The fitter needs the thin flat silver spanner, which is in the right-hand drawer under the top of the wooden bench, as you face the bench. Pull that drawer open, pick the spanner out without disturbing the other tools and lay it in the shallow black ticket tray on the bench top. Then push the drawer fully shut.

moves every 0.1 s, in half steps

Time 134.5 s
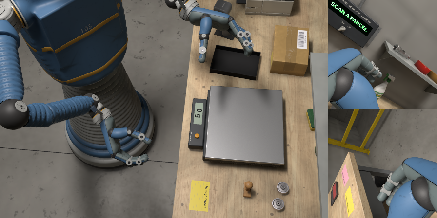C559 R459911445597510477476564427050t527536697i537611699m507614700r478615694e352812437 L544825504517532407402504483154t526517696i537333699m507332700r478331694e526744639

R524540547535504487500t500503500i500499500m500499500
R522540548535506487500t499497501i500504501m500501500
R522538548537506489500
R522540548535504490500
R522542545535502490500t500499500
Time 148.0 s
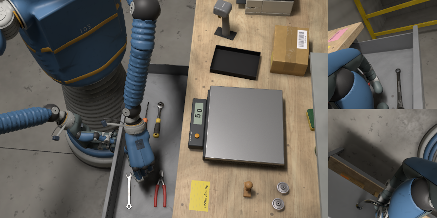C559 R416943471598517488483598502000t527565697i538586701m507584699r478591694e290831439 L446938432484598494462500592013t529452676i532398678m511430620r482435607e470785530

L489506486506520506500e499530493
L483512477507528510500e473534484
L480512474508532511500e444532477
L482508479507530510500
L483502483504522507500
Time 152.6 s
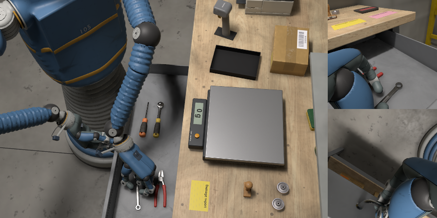C559 R416943471598518488483598502000t527565697i538586701m507584699r478591694e290831439 L447950414485592463408501540013t530452676i532397679m511430619r482435607e468818527

L501502504496458504500e487584507
L503506503496464504500e476576504
L501518504497474503500e475572506
L500526503497486500500e477570508
L500532503e482564510
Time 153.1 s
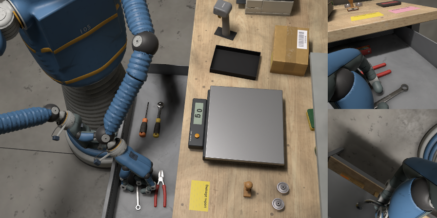C559 R416943471598517488483598502000t527565697i538586701m507584699r478591694e290831439 L447954414492591459402500518013t530452676i532397679m511430619r482435607e465833528

L500524503e486548508
L501512501497500500500
Lt499498500i500504500
Lt499497500
Li500504500
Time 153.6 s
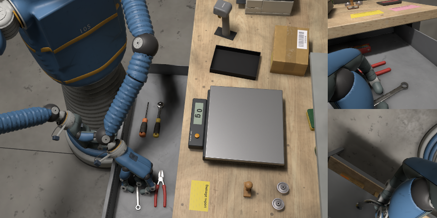C559 R416943471598517488483598502000t527565697i538586701m507584699r478591694e290831439 L447956414492591458402500518009t530450675i532401678m511430619r482435607e465837529

Lt499497501i500504501
Li500504501
Lt499497501i500504501
L501506504t499497500i500505500
Lt499496500i500505500
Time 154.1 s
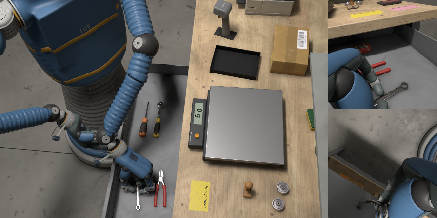C559 R416943471598517488483598502000t527565697i538586701m507584699r478591694e290831439 L448956414492591458402500517003t530447675i533407678m511430619r482435607e465837529

Li500505500
Lt499496500i500499500
hold
Lt499496501
hold
Lt499497501
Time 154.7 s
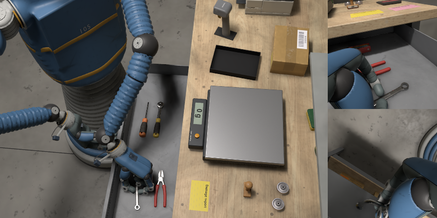C559 R416943471598517488483598502000t527565697i538586701m507584699r478591694e290831439 L447956414492591458402500518000t531443675i533407678m511430620r482435607e465837529

Lt499496501
hold
hold
Lt498501500
Lt498500499i500502499m500500497r500500497
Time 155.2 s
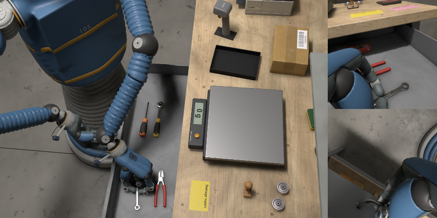C559 R416943471598517488483598502000t527565697i538586701m507584699r478591694e290831439 L447956414492591458402500518000t531441675i533407678m511430619r482435607e465837529

Lt498499499i500503499m500501495r500500495
Lm500501495r500500495
Lm500500495r500500495
Lm500500495r500500495
Lm500500495r500499495
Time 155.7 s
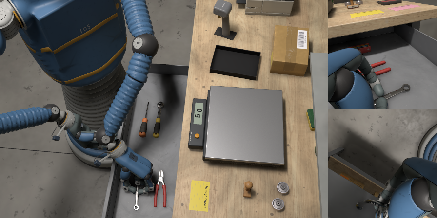C559 R416943471598517488483598502000t527565697i538586701m507584699r478591694e290831439 L447956414492591458402500517000t531441675i533409677m511430611r482435598e465837529

Lm500500495r500499496
Lm500500495r500499496
Lm500499496r500499497
L504494504m500499497r500498498
L504484504
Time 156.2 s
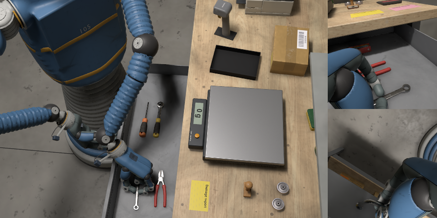C559 R416943471598517488483598502000t527565697i538586701m507584699r478591694e290831439 L448956414493591458402500517000t530441675i533409678m511429604r482433593e465837529

L504470504t499498500m500499499r500499499
L503452503i500501500
L504426504m500500502r500500501
L508402506m500501503r500501503
L520384517m500501503
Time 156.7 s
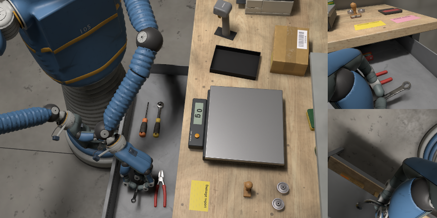C559 R416943471598517488483598502000t527565697i538586701m507584699r478591694e290831439 L449943414493590457402501517000t530440675i533409678m511430606r482433595e470828529

L531378528501498499500t500498500i500502500
L544382547501496496500t501498499m500499500r500500499
L549390558500496494500t501497499i501503499m500499498r500499498
L558398570500496494500e568426529
L559404574500496494500m500500498e565426534
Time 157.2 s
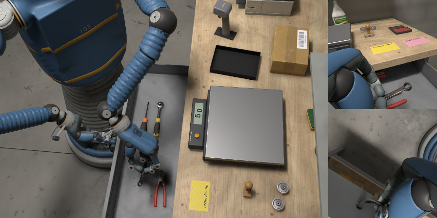C559 R416943471598517488483598502000t527565697i538586701m507584699r478591694e290831439 L459918426498590456401505515000t530439675i533409679m511429605r482432593e485807533

L562404574501494493500r500500499e559426537
L560406575501494493500e552426538
Rt504523491i498481492 L563406575501494493500e554432543
L565410577501492493500
L570418580501490493500
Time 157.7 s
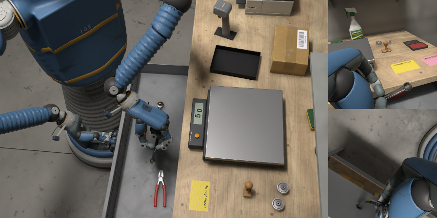C559 R416943471598517488483598502000t527566697i537586700m507584699r478591694e290831439 L473898442505589455401510510000t530439675i533409679m511429604r482432593e499789543

L573422582503488494500
L577434587503486494500
L582442588504484496500
L587454591504482496500e551468560
L590464591506480497500
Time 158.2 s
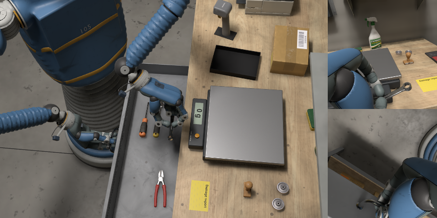C559 R416943471598517488483598502000t527566697i536586700m507584699r478591694e290831439 L491885461512589456401513500000t530439675i533409679m511429604r482432593e511776557

L593476594507478499500
L594486592507478499500
L594492592506476500500e545494560
L594498592507476501500e545502560
L597502592507474501500e545508560
